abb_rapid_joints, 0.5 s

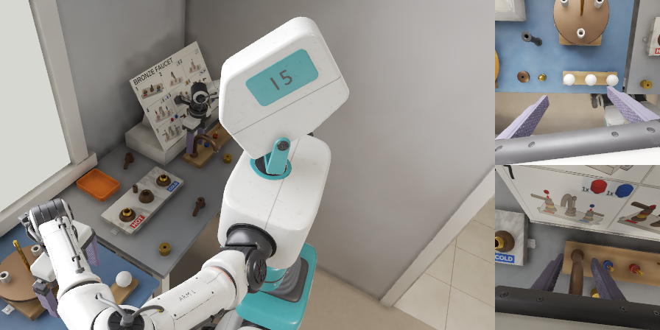R joints 109 69 -126 102 -88 70 -140, 435 -399 74, 3 0 -100, -16 -99 0, 60. L joints -32 121 35 111 114 -80 37, 404 338 231, 0 0 -100, 0 -100 0, 128. Torso joints 354. Base. Camera -2 649 1087, 14 -71 -69, -94 -32 14
T_ROB_R: MoveAbsJ [109.1,69.4,-125.7,102.4,-88.3,69.8,-139.7], vmax, fine, tool0;
T_ROB_R: g_MoveTo 59.9;
T_ROB_L: MoveAbsJ [-32.1,121.3,35.0,111.0,114.2,-79.8,36.5], vmax, fine, tool0;
T_ROB_L: g_MoveTo 128.0;
Set_torso [353.9];
Set_base [0.0,0.0,0.0];

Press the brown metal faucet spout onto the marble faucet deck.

T_ROB_R: MoveAbsJ [109.2,69.3,-125.7,102.8,-88.8,69.9,-139.2], vmax, fine, tool0;
T_ROB_R: g_MoveTo 16.4;
